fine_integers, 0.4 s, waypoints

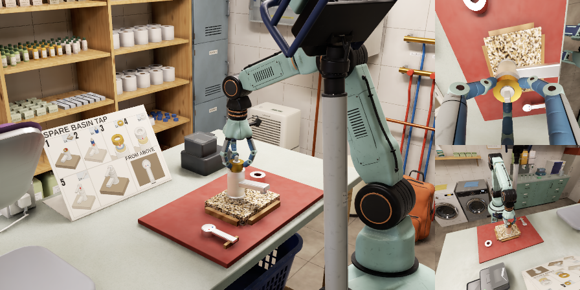R 432 156 168, -1 0 -100, -95 32 1, 42, tips 0 -29 145, 24 15 145, -26 15 146. Base. Camera -744 886 773, 81 -45 -37, -48 -87 1
43250,15616,16809,18236,-25469,-20,4219,0,-2859,14511,2393,1511,14503,-2629,1525,14575,0,0,0

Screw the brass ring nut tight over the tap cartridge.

43300,15668,16156,6358,-30713,5,2723,0,41,13011,-1318,-476,11928,1266,-791,11776,-11,-28,1
